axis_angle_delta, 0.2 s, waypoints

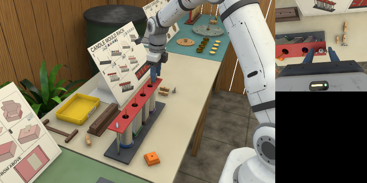R 550 -326 158, -1 0 -100, 11 -99 -1, 49. Base. Camera 150 509 686, 42 -72 -55, -86 -51 1

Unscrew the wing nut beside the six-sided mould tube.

position: 0.0 0.0 0.0; rotation: 0.01 0.03 -1.00 0.2; gripper: 0.9
base: 0.0 0.0 0.0
